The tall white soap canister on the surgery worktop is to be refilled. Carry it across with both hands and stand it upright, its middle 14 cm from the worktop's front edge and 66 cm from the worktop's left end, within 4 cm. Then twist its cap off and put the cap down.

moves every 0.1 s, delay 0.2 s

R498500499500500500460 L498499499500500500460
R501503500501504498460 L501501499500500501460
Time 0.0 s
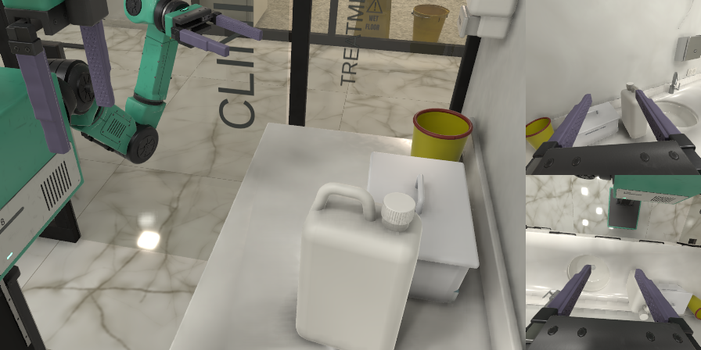C536 R457564360500600500523500597080e402540327 L494581457580507440440499420080e430646484

R506509500501509496460e500504491 L505505498501500502460
R512515500503516493460e502507485 L510509497501501504460
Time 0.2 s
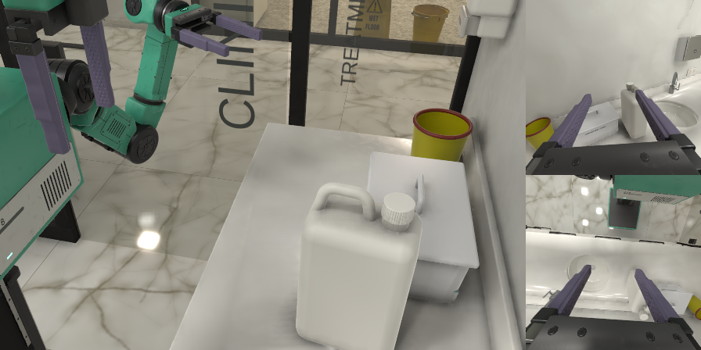C536 R457564360500600500523500597080e402540327 L494581457580507440440499420077e430646484

R518521501504521491460e502510481 L513512496501501505460
R520523501506524490466e502512479 L515514495501501506500
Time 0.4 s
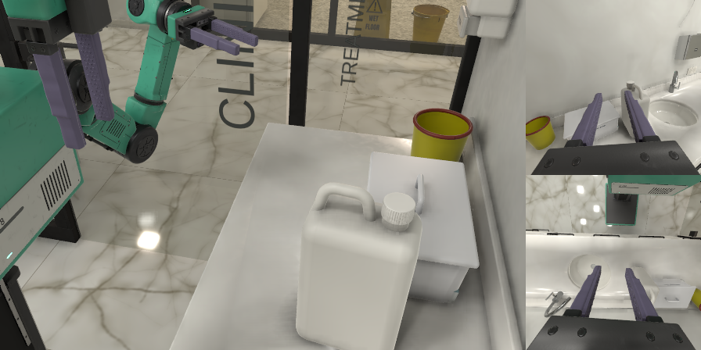C536 R459567360504600501531498595034e402540326 L495583456580509440440498420026e429646484

R520524501507525490500e502513479 L515515495502501506500
R519523502508526490500e503514480 L515514494502501506500
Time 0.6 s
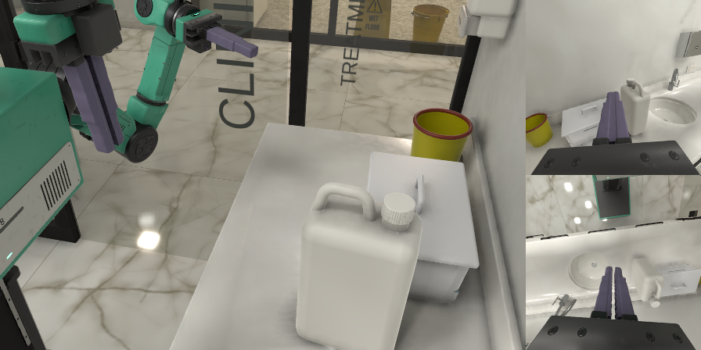C536 R464573361513599504550490586000e403543320 L500586455578514439439495421000e429645485

R519522502509526491500e505515481 L514514494501501506500
R519521502510525492500e506516482 L514514493501501506500
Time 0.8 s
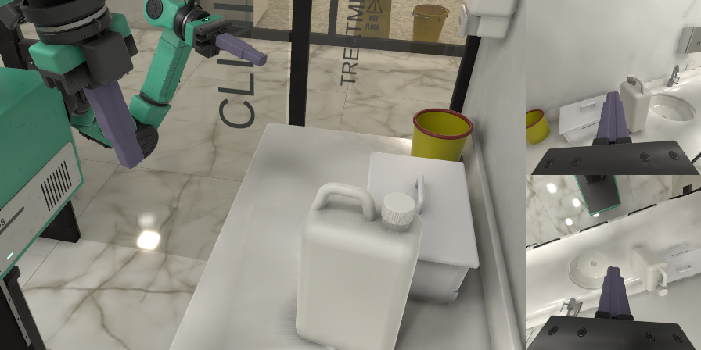C536 R469578361521598506565482574000e404546316 L503590454577518439439494421000e430645486

R519521502511525492500e507517483 L514514492501500506500
R520521501512525493500e507517483 L514514492502500506500
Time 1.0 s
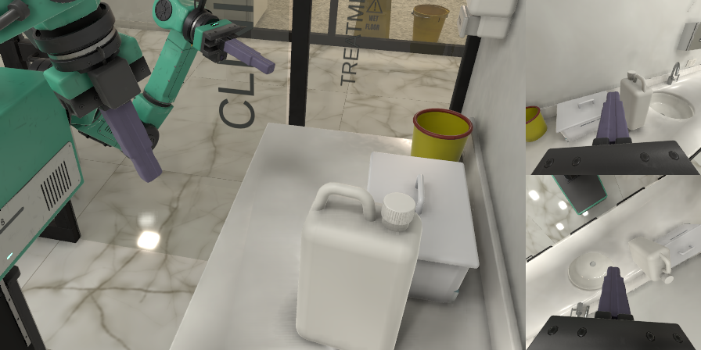C536 R472582362526596508574475563000e404548314 L506592453576521438438492422000e430644486

R519520501513524494500e508517485 L513514491502501506500
R518520502514524494500e507517486 L513514490501501506500
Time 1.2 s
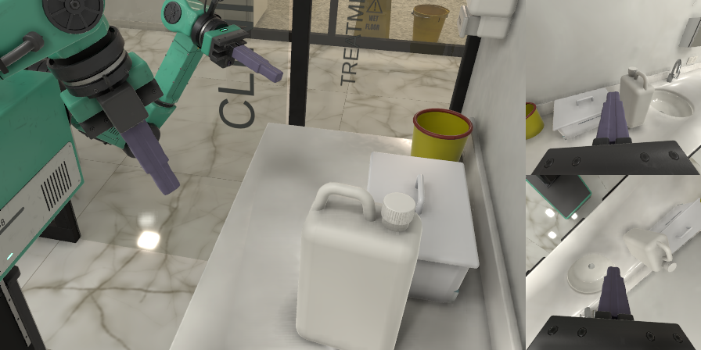C536 R477586362533594510582466546000e406551310 L509595452575525438439490422000e430644487

R518520502514524494500e504514489 L512514490501500506500
R518519501515524495500 L512514489502500505500
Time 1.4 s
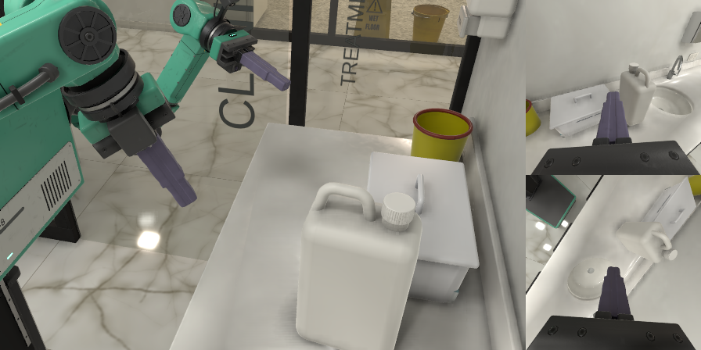C536 R481591363539591512587459528000e408555307 L513599450573530438438488422000e431642488

R518518501516523496500 L511513489502500506500
R518518501516523497500 L511513488501500506500
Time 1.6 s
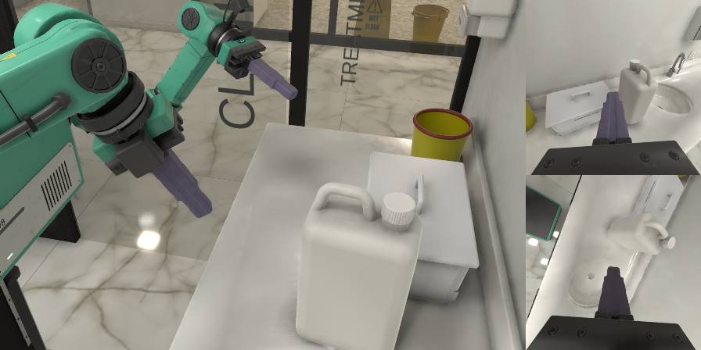C536 R485595363545588514589454507000e409558305 L516602447571533438439486422000e432641488

R518518502516523497500 L511513487501500506500
R518518502517522497500 L511513487502501506500
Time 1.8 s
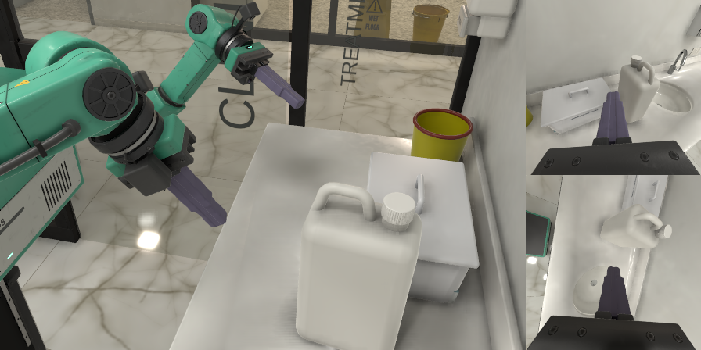C536 R489599364549585517587452487000e409560304 L518605445569537438439484422000e433640489

R518517501517522498500 L511513487502501506500
R517517501518522498500 L510513486502500506500
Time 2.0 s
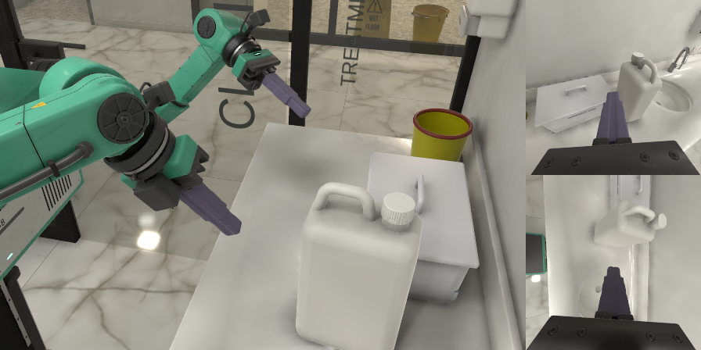C536 R494603364554582518582454467000e410560303 L521608442567541439440482422000e435639490

R517517501518522498500 L509512485501500505500
R517516501519521499500 L509512485501500505500
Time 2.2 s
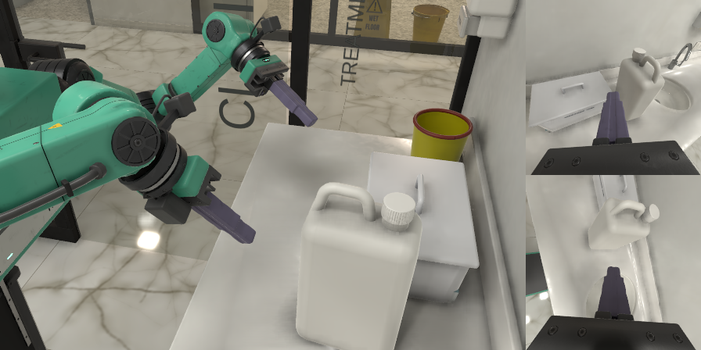C536 R498607365558580519575458448000e411561303 L524611439565545439440480422000e437637491

R517515501519521500500 L508512485502500506500
R517515500519521500500e511505502 L508512485502500506500
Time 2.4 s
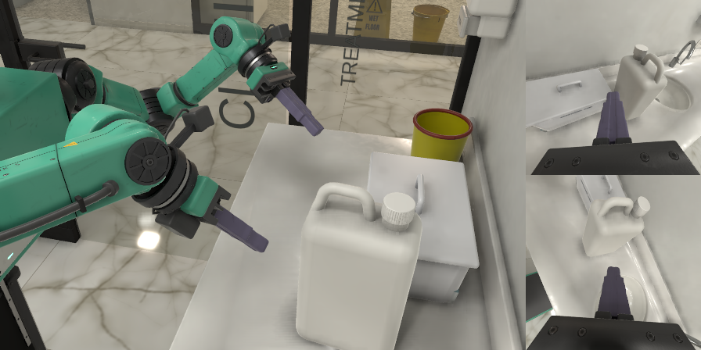C536 R503612365562576521562469428000e413562303 L527614435562549439441478422000e441635491

R517515500519520500500e513509500 L508512484502500506500
R517515501519520500500e513509500 L508511483502500506500
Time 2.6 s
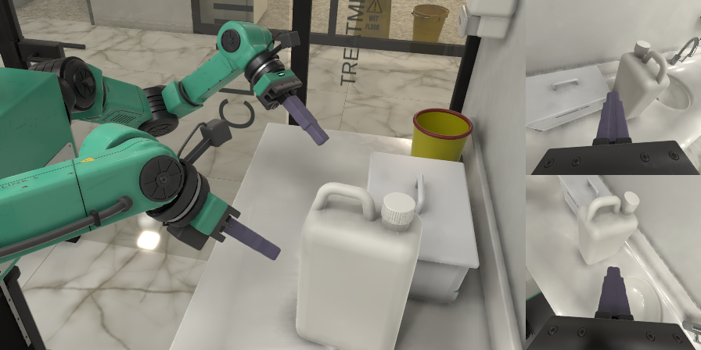C536 R506615365564574521553477419000e414563303 L528617433560552440442477422000e442634491

R517514501520520500500 L508511483502500505500
R516514501520520501500 L507511484501500505500
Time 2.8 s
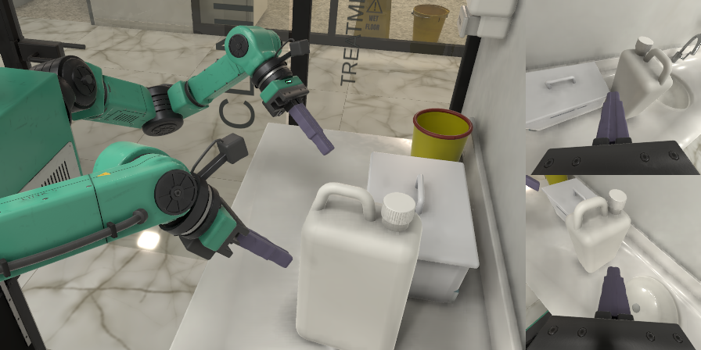C536 R511619366568570522537493407000e418565304 L531620429557557441443475421000e447631489

R516513500520520501500 L507510484501500506500
R514511501518518501500 L506509485502500505500
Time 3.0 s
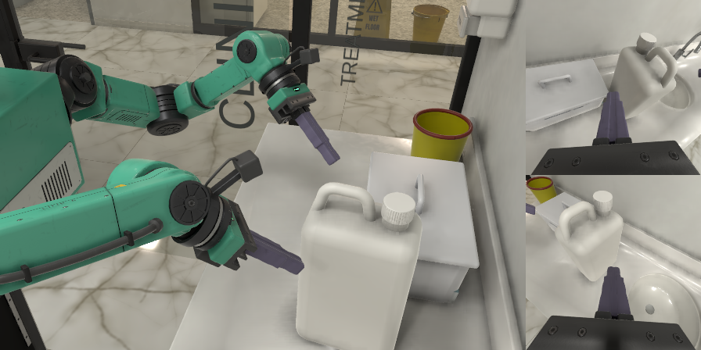C536 R514621366570568522527503404000e420566304 L533622426555559441444474421000e448631488

R511508500514514501500e511508502 L504508487502500504500
R506505500509509500500e508510499 L501504492
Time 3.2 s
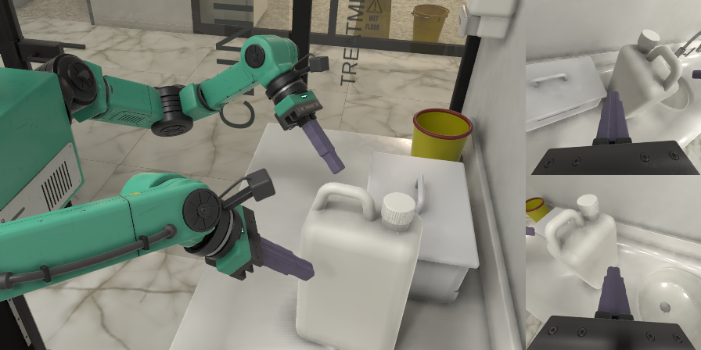C536 R518625366572566521510521403000e424566306 L535625422552563442446472421000e453630485

Re504506499
R498499500 L498499499
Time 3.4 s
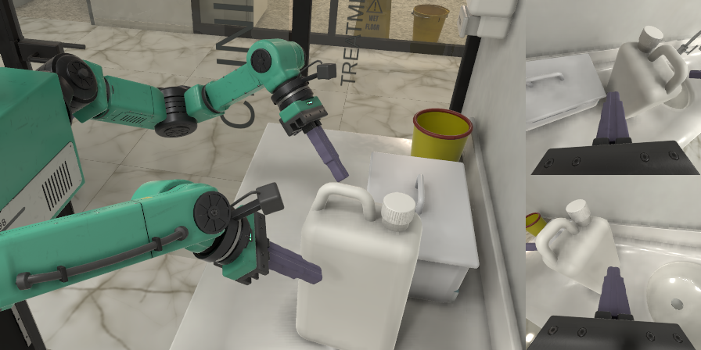C536 R520626366573565521504527404000e425567306 L536626420551564443446472421000e454630484

R497499500500500500500
hold
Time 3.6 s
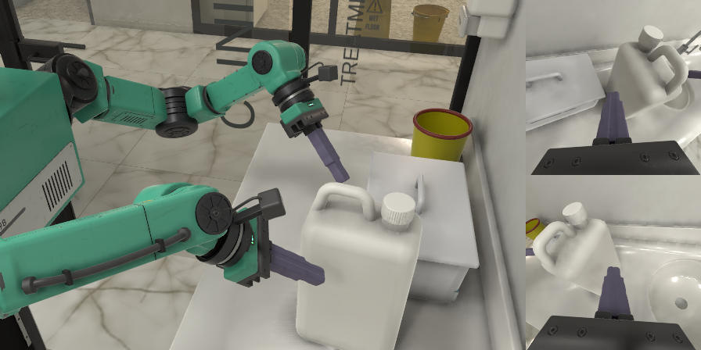C536 R520626366574564521502529404000e425569306 L536626420551564443446472421000e454630484

hold
R506506504500501500500 L505505493500501500500
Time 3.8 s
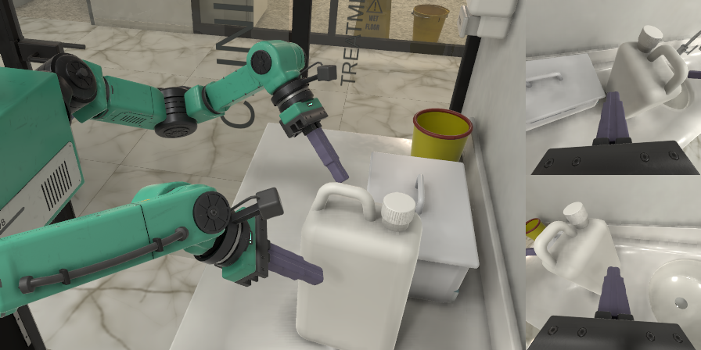C536 R520626366574564521502529404000e425569306 L535626420551564443446472421000e454630484

R516516512500503500500 L513515482500503500500
R525522517500504500500 L518522475500504500500e512507477
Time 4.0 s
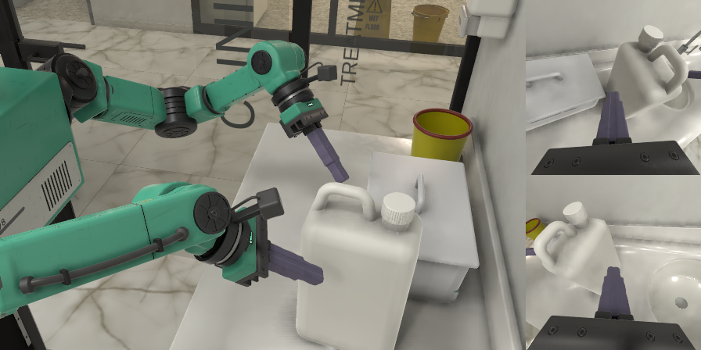C536 R520626366574564520502529404000e425569306 L536627420551564443446472421000e454630483

R528524517500504500500 L519524473500504500500e511507475
R523519514 L514520477
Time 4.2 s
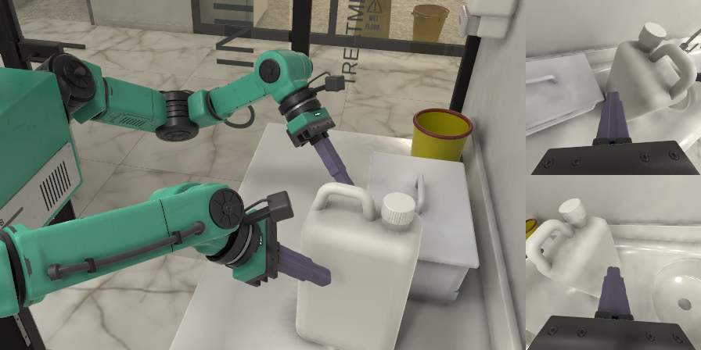C536 R524631370574565519499529404000e430569309 L539631415549564441444472422000e456631481

R513510509500501499500 L505511483
R505503507 L498503487
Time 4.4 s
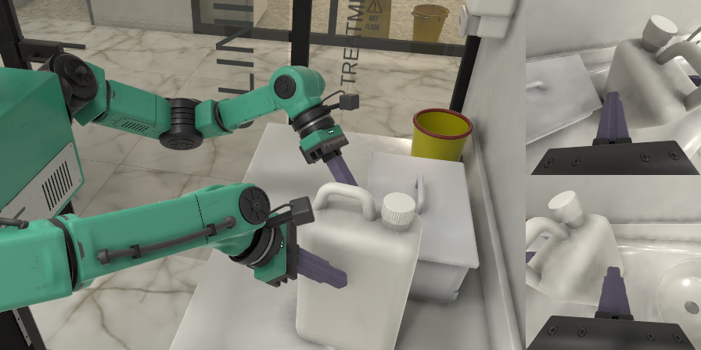C536 R532637374574565516496528404000e438571317 L545637408547565440442471424000e459632474

R501499508 L495499490
R501498507 L495498492
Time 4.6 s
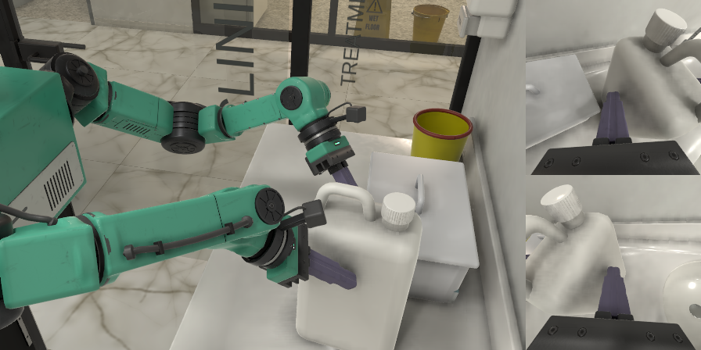C536 R534638375574565516496528404000e440572318 L545638406547565440442471424000e459633473

R501498509 L494499490
R502497509 L494497490
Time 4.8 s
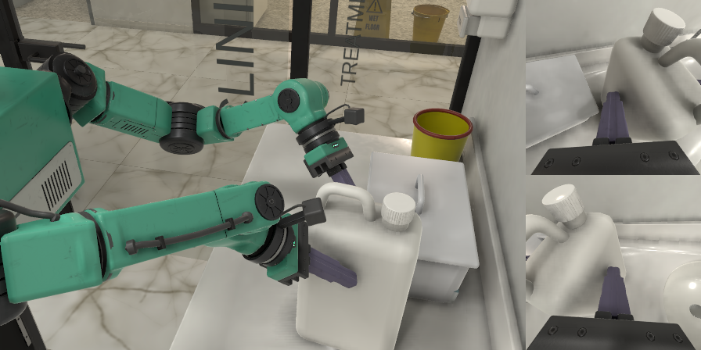C536 R534638375575565515495528404000e441572320 L545638406548565441443473423000e460633472

R501494510 L494494490
R501488510 L495489490
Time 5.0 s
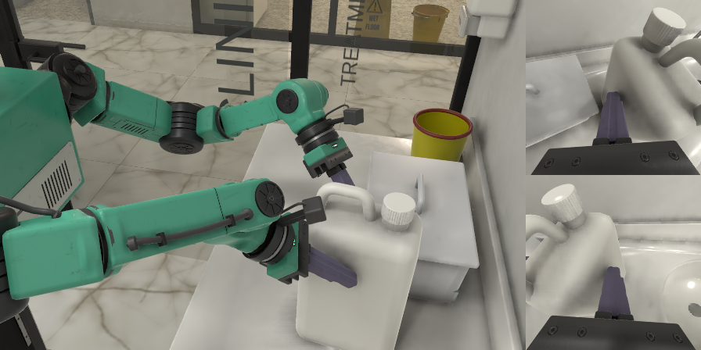C536 R534638375575565514494527404000e441572320 L545638406549565442444473422000e460633472

R500482510 L494482490
R499477510 L492478490497503500500
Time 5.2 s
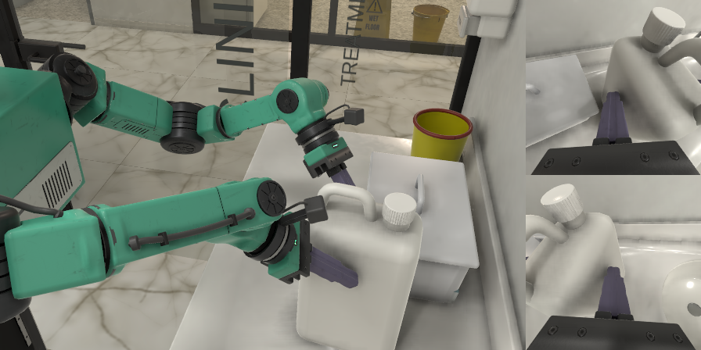C536 R534638375574566513494526404000e441572320 L545638406549566443444474422000e460632472

R497475511e498494502 L491476490
R498476511 L492478490
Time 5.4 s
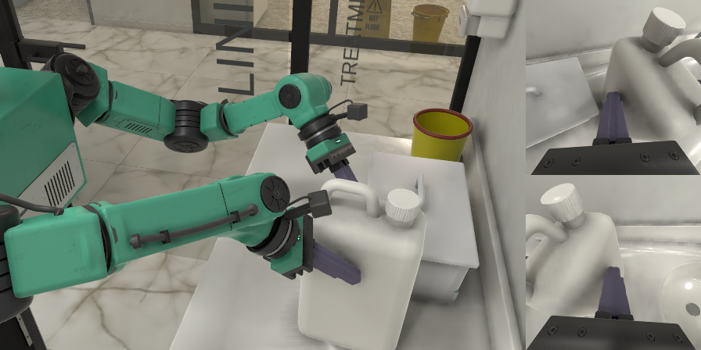C536 R535635375574566513493526404000e440571320 L545635406549566443444474422000e461631472

R499479511 L493481490
R500485511 L494486490
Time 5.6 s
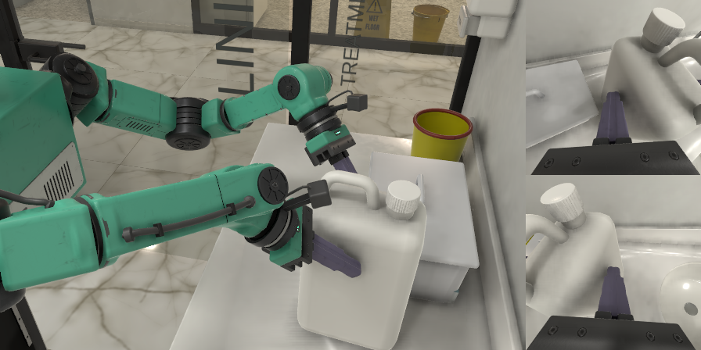C536 R534631375574566513493526404000e440570320 L545631406549566443444474422000e462630472

R500489511
R499492511
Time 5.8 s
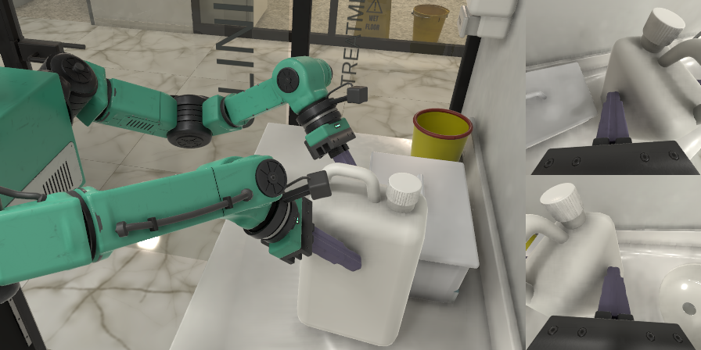C536 R534629375574566513493526404000e439569320 L545628406549566443444474422000e463628472

hold
hold
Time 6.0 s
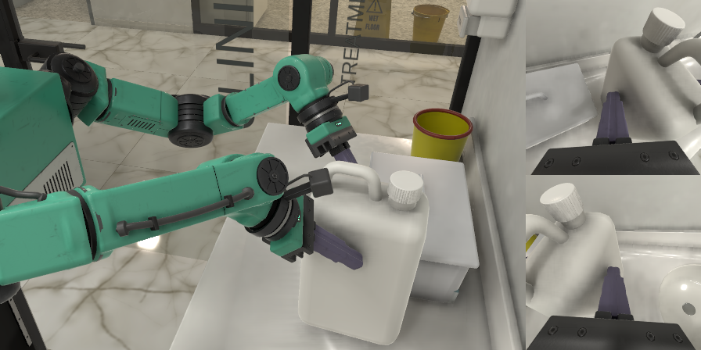C536 R535628375574566513493526404000e439568320 L545628406549566443444473422000e464628472

R492492513 L487493493
R484490516 L479492496
